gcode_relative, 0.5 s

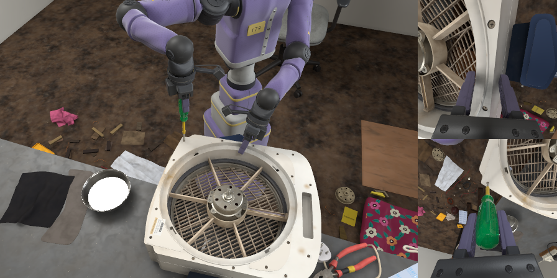R 255 -357 1008, -1 0 -100, 99 -16 -1, 27. L 350 -206 830, 12 -46 -88, -68 61 -41, 33. Camera 843 -578 1636, -55 28 -78, 45 89 0

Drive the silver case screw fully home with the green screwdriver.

T1 G91 G1 X9.6 Y-5.5 Z-0.4 A-0.1 B-0.2 C-64.2 S0.0
T2 G91 G1 X0.0 Y0.0 Z0.0 A0.0 B0.0 C0.0 S0.0
